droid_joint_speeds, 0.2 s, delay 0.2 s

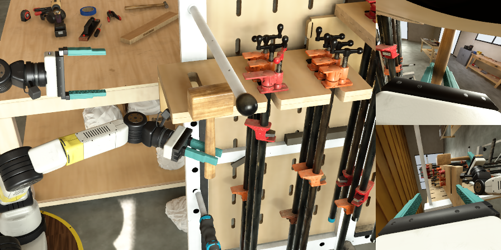R joints -17 -23 28 92 128 -50 132, 436 -9 1608, 99 6 -12, -12 -14 -98, 105. L joints 102 -51 82 100 125 57 -90, 729 -111 1349, 83 -54 -15, -55 -84 0, 28. Camera 451 -1191 2256, 15 80 -58, 98 -19 -2

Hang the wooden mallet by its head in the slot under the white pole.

[0.00, 0.00, 0.00, 0.00, 0.00, 0.00, 0.00, 0.04, 0.07, 0.07, -0.02, 0.07, -0.02, 0.12, -0.10, 0.83]
